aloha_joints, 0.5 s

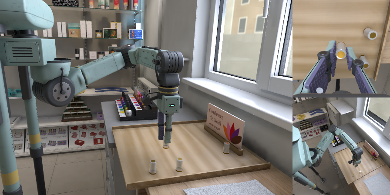R joints -39 107 82 120 -108 -89 -83, 600 -166 95, 0 0 -100, 1 -100 0, 19. Torso joints 610. Base. Camera 390 -801 402, 21 95 -25, 98 -21 2
[-0.674, 1.862, 1.424, 2.089, -1.891, -1.546, -1.442, 0.16, 0.610, 0.000, 0.000, 0.000]

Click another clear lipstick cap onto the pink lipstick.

[-0.998, 1.839, 1.277, 2.139, -1.955, -1.661, -1.207, 0.08, 0.611, 0.000, 0.000, 0.000]
